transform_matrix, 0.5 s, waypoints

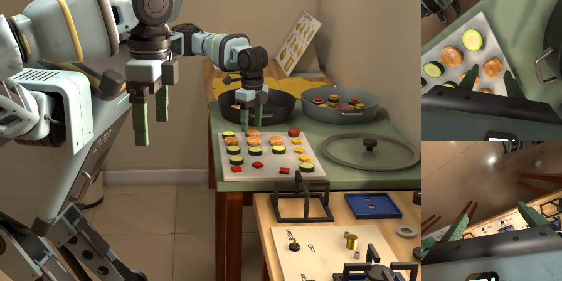R 339 -366 311, 0 0 -100, 0 100 0, 110. L 423 387 53, 0 1 -100, 50 87 1, 56. Base. Camera 606 -1213 629, -18 91 -36, 98 19 0
right matrix: -1.000 0.000 0.001 0.339 0.000 1.000 0.000 -0.366 -0.001 0.000 -1.000 0.311; gripper: 0.110
left matrix: -0.868 0.497 0.004 0.423 0.497 0.868 0.006 0.387 -0.001 0.007 -1.000 0.053; gripper: 0.056
base: 0.000 0.000 0.000

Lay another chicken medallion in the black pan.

right matrix: -1.000 0.000 0.000 0.339 0.000 1.000 0.001 -0.365 0.000 0.001 -1.000 0.311
left matrix: -0.864 0.504 0.001 0.424 0.504 0.864 -0.003 0.387 -0.002 -0.002 -1.000 0.032; gripper: 0.054
